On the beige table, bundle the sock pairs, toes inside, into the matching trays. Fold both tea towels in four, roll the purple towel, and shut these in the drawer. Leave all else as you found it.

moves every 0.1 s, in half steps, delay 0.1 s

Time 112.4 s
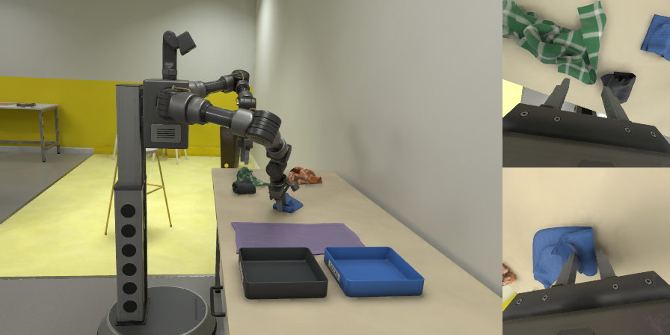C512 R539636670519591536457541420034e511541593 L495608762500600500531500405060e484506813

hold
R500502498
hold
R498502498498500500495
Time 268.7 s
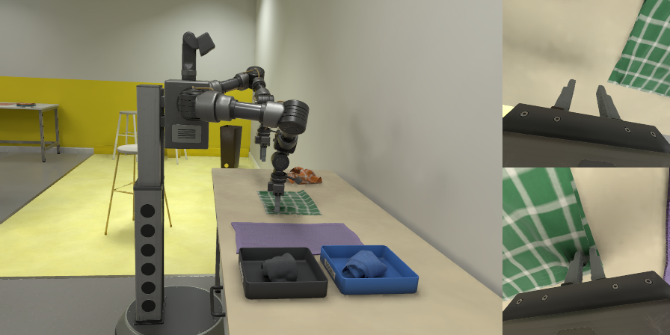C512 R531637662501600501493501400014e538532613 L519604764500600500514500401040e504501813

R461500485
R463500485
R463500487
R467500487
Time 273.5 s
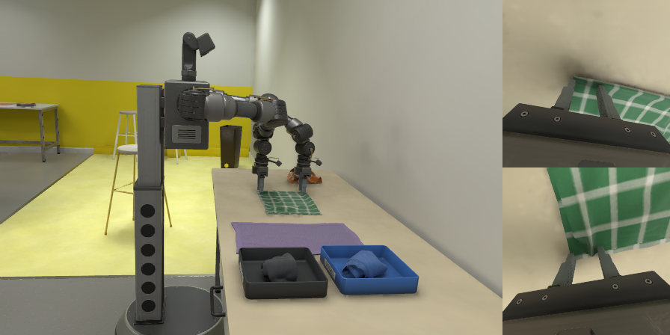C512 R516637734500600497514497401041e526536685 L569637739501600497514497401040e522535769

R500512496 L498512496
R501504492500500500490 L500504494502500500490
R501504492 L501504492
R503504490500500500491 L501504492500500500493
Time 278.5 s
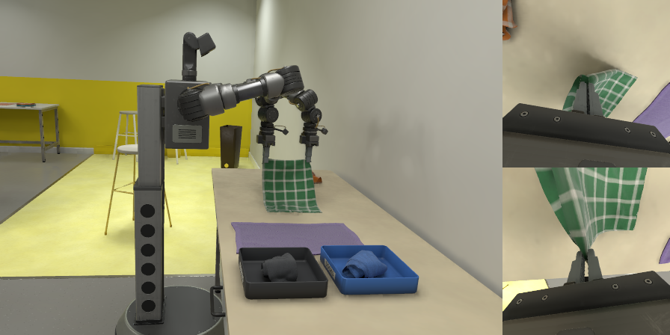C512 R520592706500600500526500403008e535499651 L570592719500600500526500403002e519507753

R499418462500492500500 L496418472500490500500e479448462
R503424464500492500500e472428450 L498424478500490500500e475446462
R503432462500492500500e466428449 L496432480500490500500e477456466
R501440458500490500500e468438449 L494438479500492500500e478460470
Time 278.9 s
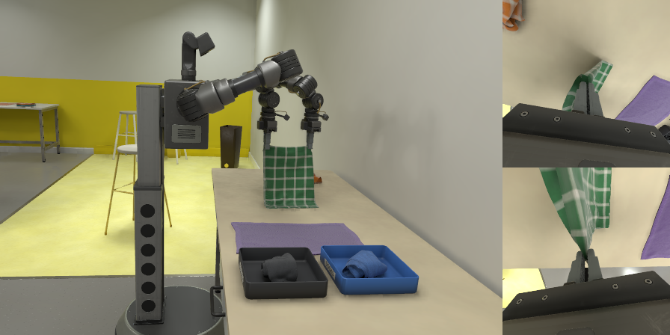C512 R519575698500600501532500405008e530486641 L569576713500600500532500405002e515497746

R500448456500490500500 L492448479500492500500e480466476
R500458456500488502500 L491458483500490500500
R500468454498484502500 L489468487500482500500
R502474452498476500500 L485474489500474500500
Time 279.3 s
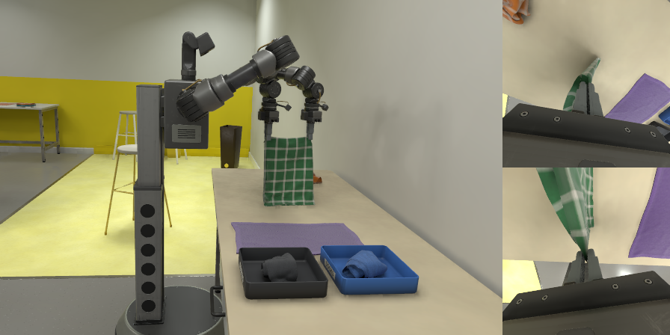C512 R520565690500600501538501408008e525476631 L568565710500600500538500407002e511490741

R500478450500472500500 L479478490500470500500e490474503
R498478446500470500500 L473478490500470500500e487468511
R497478444500470500500 L467478489500470500500e487466517
R497480442498470500500 L461480487500470500500e490472521
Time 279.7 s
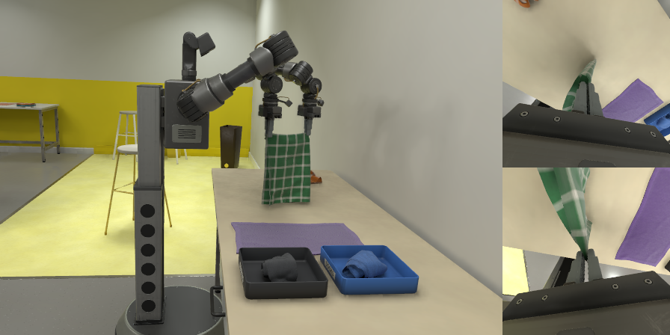C512 R520560680500600501554501416008e522474620 L564560708500600500554500416002e509486741

R497484444500470500500 L459482489500470502500e490472523
R497486444500470500500 L457486490500470502500e490472523
R496488446500470500500 L457488490500470500500e490472523
R496490446498470500500e468490449 L453490488500470500500e488474523
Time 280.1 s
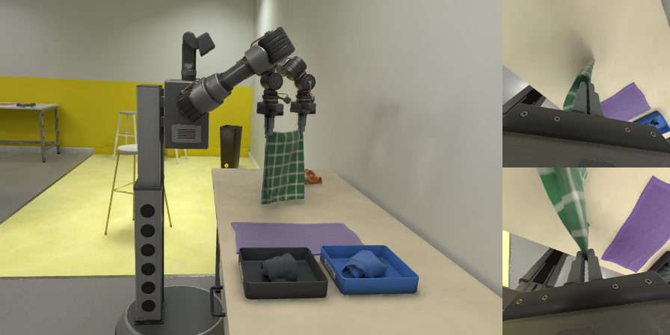C512 R519557669500600501570500429008e518473608 L557557705500600500570500429002e507480746

R496492450498470500500e464482455 L453492486500470500500
R498494454500470500500e465488457 L453494486498470502500
R497496458500470500500 L455496486500470502500e497490516
R497500460500470500500 L455500486500470502500e493486511
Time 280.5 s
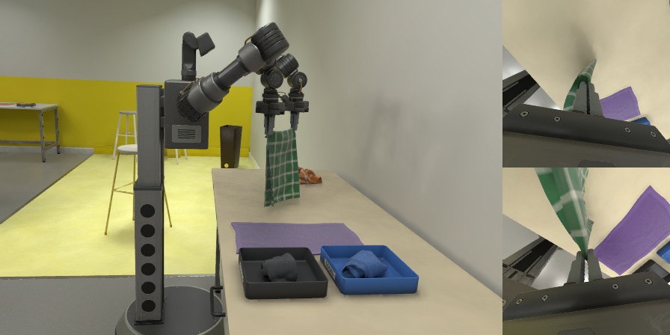C512 R519555659500600500583500444008e512471598 L548555702501600500583500444002e506476750

R499500462498472500500 L455502482500470500500e491486507
R497500462498472500500 L451502482500470500500e497494510
R497500464500472500500 L449500484500470500500e499498508
R497502466500470500500e478502468 L449500484500470500500e496494504
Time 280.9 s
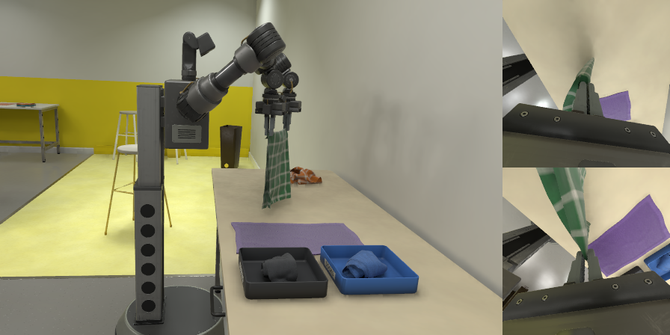C512 R519555651500600500592500462008e508472591 L539555699500600500592500462002e505474752

R499502466500470500500e472494474 L447502482500470500500e492488499
R499502468498470500500e474494476 L446502478500470502500e492490497
R496502470500472500500e482504474 L443502479500472502500
R496504472500472500500 L444504477500472502500
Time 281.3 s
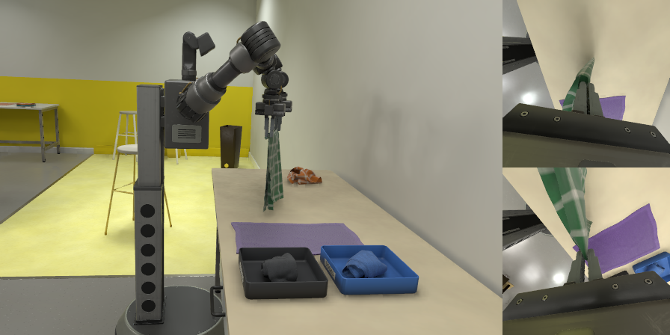C512 R518556645500600500598500481008e504472585 L529556696500600500598500481002e504472752

R498504472500472500500 L443504479500470500500
R498508474500470500500 L444508477500470500500
R498508476500470500500 L442508477500470500500e497502488
R496508480500472500500e487502485 L442508477500472500500e487490483
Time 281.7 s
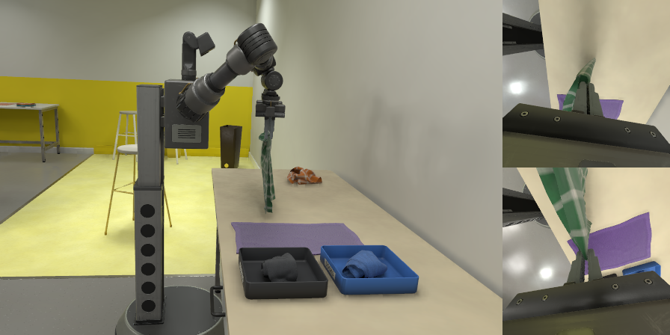C512 R518557639500600500600500501008e501474580 L518557691500600500600500500002e504473751

R497504486498482500500e489496493 L459504487500482500500e487486489
Re494494500 Le492492495
L498500502500498502500
hold
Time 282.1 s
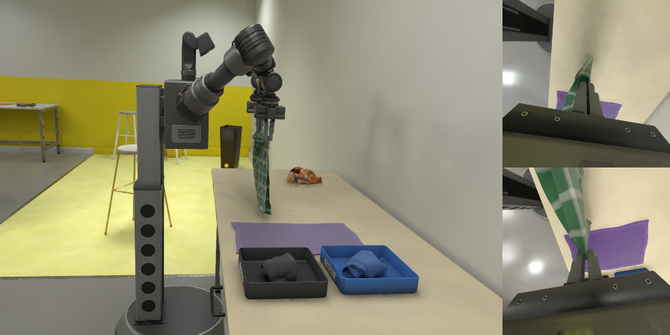C512 R517558636500600500599500514008e499475578 L509558688500600501599500513002e502471748

hold
hold
hold
R496500500 L498500500
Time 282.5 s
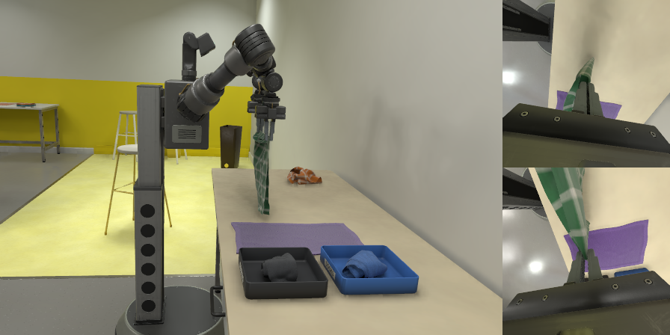C512 R518558636500600500599500514008e499475578 L510558688500600500599500514002e502472749

hold
hold
hold
hold
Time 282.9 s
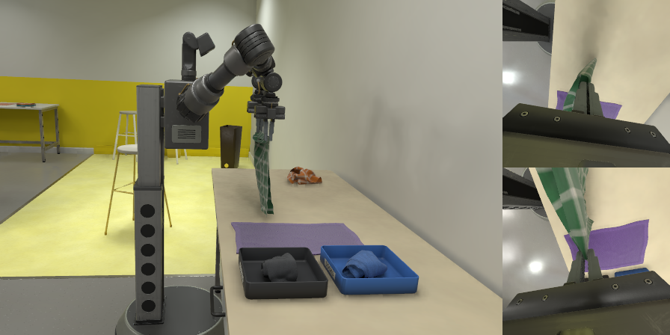C512 R517558636500600500599500514008e499475578 L510558688500600500599500513002e502472748

hold
hold
hold
hold
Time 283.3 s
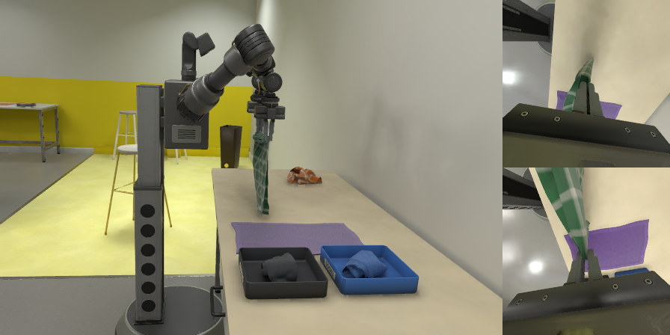C512 R517558636500600500599500514008e499475578 L510558688500600500599500513002e502472748

hold
hold
hold
hold
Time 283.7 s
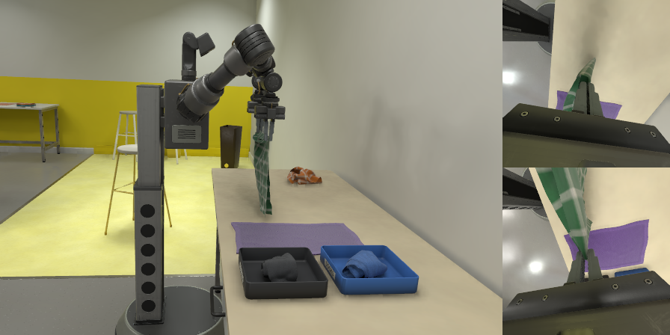C512 R517558636500600500599500514008e499475578 L510558688500600500599500513002e502472748

hold
hold
hold
hold
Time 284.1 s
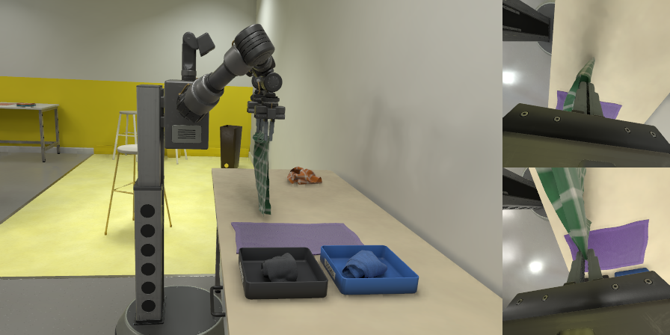C512 R517558636500600500599500514008e499475578 L510558688500600500599500513002e502472748

hold
hold
hold
hold
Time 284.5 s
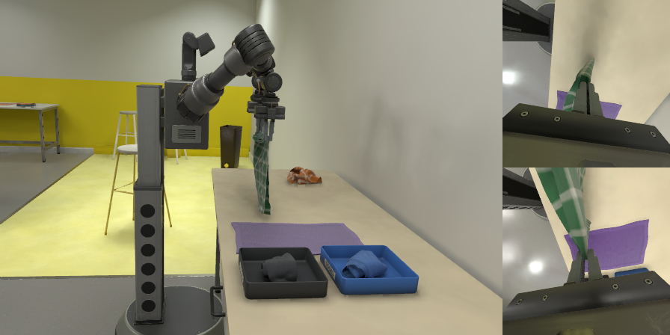C512 R517558636500600500599500514008e499475578 L510558688500600500599500513002e502472748

hold
hold
R508502503 L508504503
R516508505 L516508505
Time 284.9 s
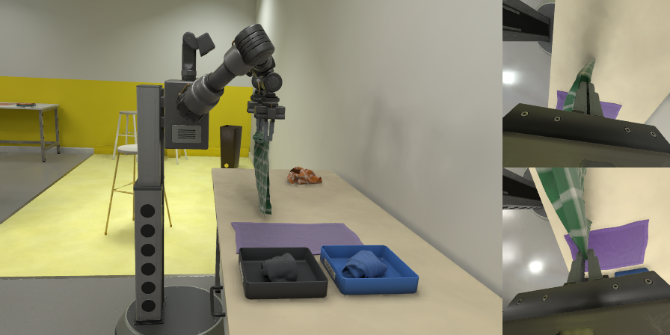C512 R517558636500600500599500514008e499475578 L510558688500600500599500513002e502472748

R524512506 L524512506
R526516506 L526514506
R528516506 L528518504
R528518504 L528520504
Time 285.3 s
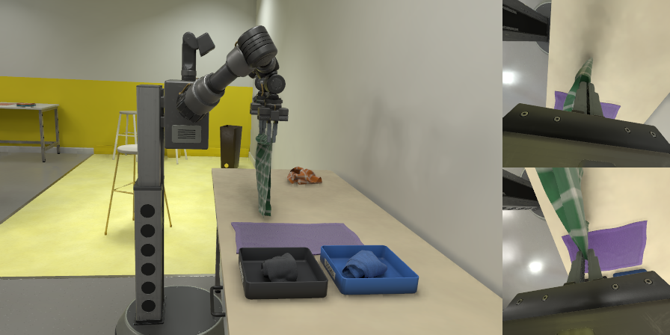C512 R521560637500600500599500514008e502476579 L514560689499600500599500513002e504473749

R530520504 L530520504
R530524504 L532522505
R534526505 L534526505
R536528505e521510514 L536530505
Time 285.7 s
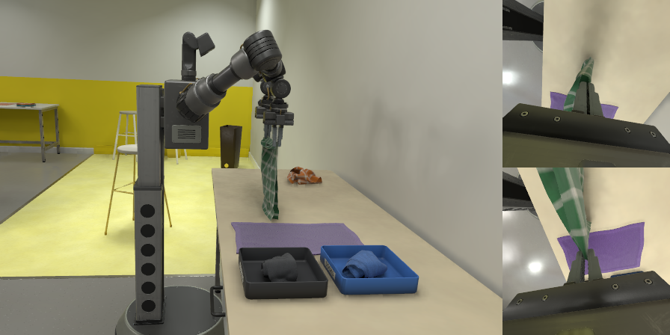C512 R527564638500600500599500514008e507479582 L519564690499600501599500513002e506476749

R538532505 L536532507
R538536505 L538534507
R538540505 L538538505
R540540507 L540542505
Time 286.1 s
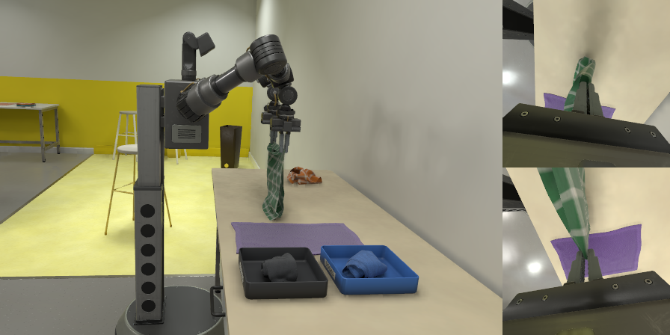C512 R534570639500600500599500514008e511482585 L526570691499600500599500513002e508481748

R544544508 L544544506
R546546506 L546546506e513530491
R546550506 L546550508e513532489
R546550506 L548552508
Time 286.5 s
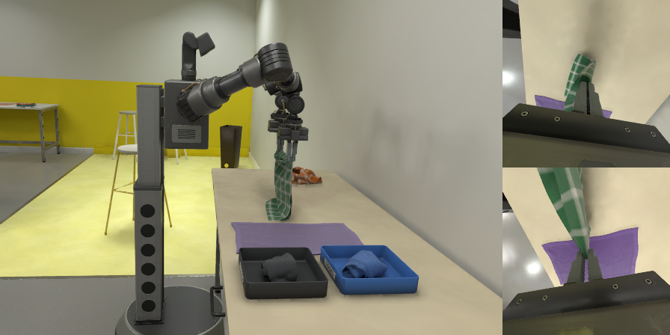C512 R542579640500600500599500514008e518488588 L535579692499600500599501513002e511488746

R550554508 L550556506
R552556508 L552558506
R554560506 L552560508
R550558506 L550558508
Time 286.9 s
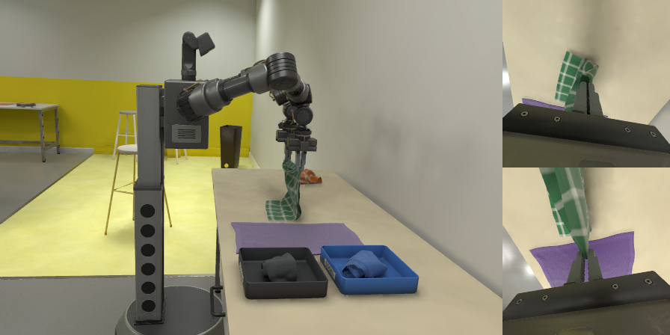C512 R552589641500600500599500514008e524494593 L544589693499600501599501513002e514496743

R532540505 L534538505
R514516503
hold
hold
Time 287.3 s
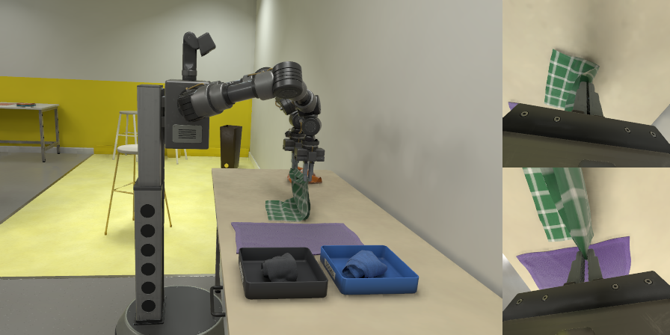C512 R559598642500600500599500514008e528500597 L552598694499600500599501513002e516503740

hold
hold
hold
R502500502 L502502502
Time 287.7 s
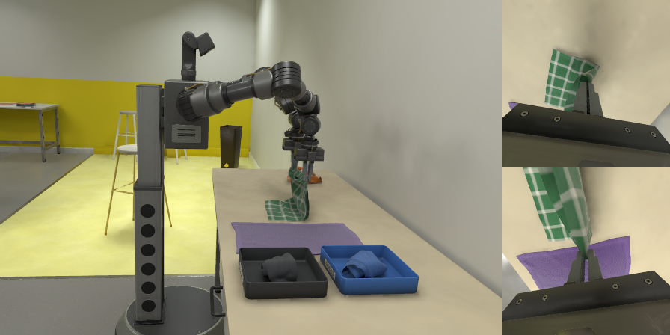C512 R558597642500600500599500514008e528500597 L551597694500600500599500513002e516503740

L502500502
hold
hold
hold
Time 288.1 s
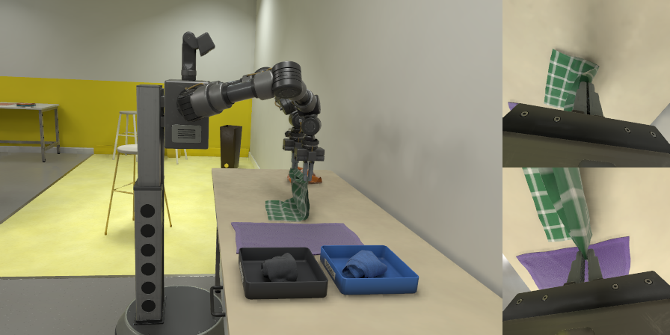C512 R559597642500600500599500514008e528500597 L552597695500600500599500513002e516503740

hold
R510508501502502500500 L514510501500502500500
R518518499500506500500 L530518502500504500500e503528488
R520526500500508500500 L536526503500506500500e505540484
R516530499500506500500 L532528503500506498500e505540486
